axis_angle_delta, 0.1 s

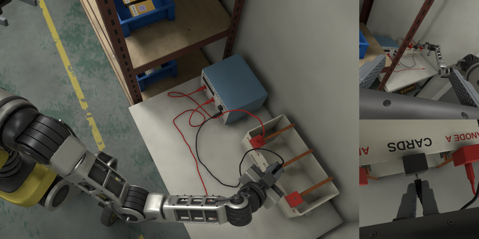R 301 -761 176, 84 -33 -44, 37 93 1, 11. L 330 85 395, 8 -99 -7, -94 -9 32, 110. Base. Camera 5 -599 1027, 34 18 -92, 45 -89 -1

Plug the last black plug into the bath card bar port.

right position: 0.0 0.0 -1.4; rotation: 0.42 0.91 0.08 0.2; gripper: 0.0
left position: 0.0 0.0 0.0
base: 0.0 0.0 0.0
